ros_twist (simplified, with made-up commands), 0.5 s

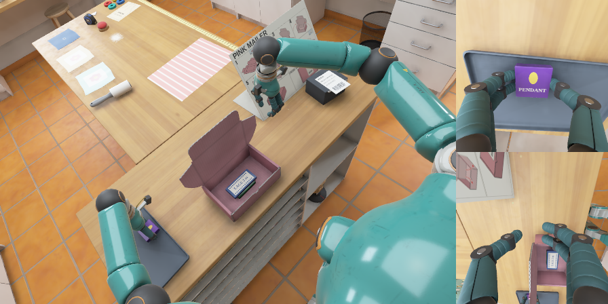R 574 -202 1025, 9 -1 -100, -100 -1 -9, 32, tips 0 -25 145, 12 25 147, -12 24 147. L 618 358 863, -1 1 -100, -99 -12 1, 50, tips 0 36 145, 12 -32 146, -12 -32 147. Base. Camera 126 224 1697, 51 -26 -82, -66 -73 -18

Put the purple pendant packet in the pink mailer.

right_twist: {linear: {x: 0.000, y: 0.000, z: 0.000}, angular: {x: 0.00, y: 0.00, z: 0.00}}
right_gripper: {position: 0.032}
right_thumb: {thumb_x: 0.000, thumb_y: 0.000, thumb_z: 0.000}
right_index: {index_x: 0.000, index_y: 0.000, index_z: 0.000}
right_middle: {middle_x: 0.000, middle_y: 0.000, middle_z: 0.000}
left_twist: {linear: {x: -0.037, y: -0.051, z: 0.150}, angular: {x: 0.00, y: 0.00, z: -0.42}}
left_gripper: {position: 0.035}
left_thumb: {thumb_x: 0.000, thumb_y: 0.000, thumb_z: 0.000}
left_index: {index_x: 0.000, index_y: 0.000, index_z: 0.000}
left_middle: {middle_x: 0.000, middle_y: 0.000, middle_z: 0.000}
cmd_vel: {linear: {x: 0.000, y: 0.000}, angular: {z: 0.000}}
